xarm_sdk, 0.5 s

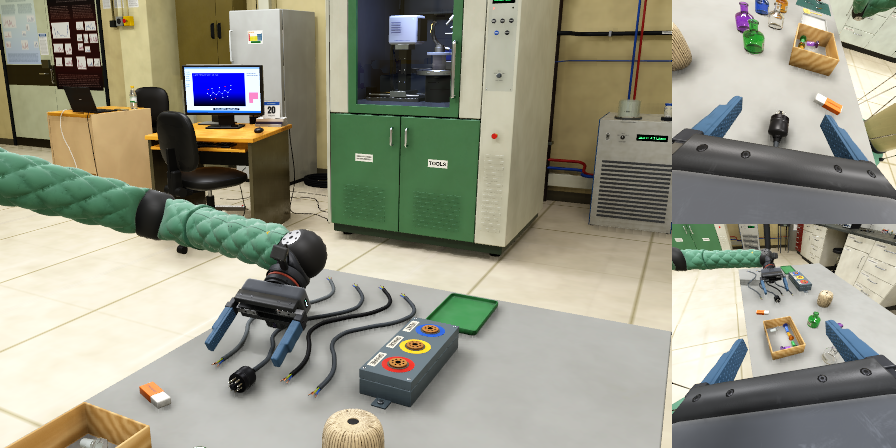R 586 -174 1048, 43 83 -35, 90 -36 24, 110. L 772 276 863, -10 -88 -46, -99 11 0, 110. Camera 1206 -500 1303, -33 91 -27, 94 34 -1
right.set_servo_cartesian([585.6, -174.2, 1048.4, 145.3, -64.7, 100.3])
right.set_gripper_position(850)
left.set_servo_cartesian([772.3, 276.3, 862.8, -180.0, -62.4, -96.2])
left.set_gripper_position(850)

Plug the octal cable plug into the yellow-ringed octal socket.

right.set_servo_cartesian([585.9, -174.2, 1048.2, 145.2, -64.7, 100.3])
left.set_servo_cartesian([771.9, 271.5, 823.7, -180.6, -61.8, -95.9])
left.set_gripper_position(326)
